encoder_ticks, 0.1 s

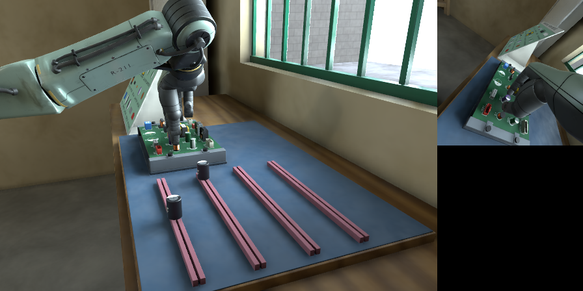R joints -1 24 87 44 -107 -76, 581 149 72, -2 7 -100, -5 100 7, 9, tips 19 36 149, 21 77 150, 8 52 89, -13 48 79. Torso joints 696. Base. Camera 551 -527 291, 18 92 -35, 98 -19 -2
2034,2319,3042,2543,826,1182,9,19,36,149,21,77,150,8,52,89,-13,48,79,696,0,0,2048

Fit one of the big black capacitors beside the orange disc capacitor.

2034,2320,3044,2544,824,1184,9,19,36,149,20,76,150,8,52,89,-13,48,80,696,0,0,2048
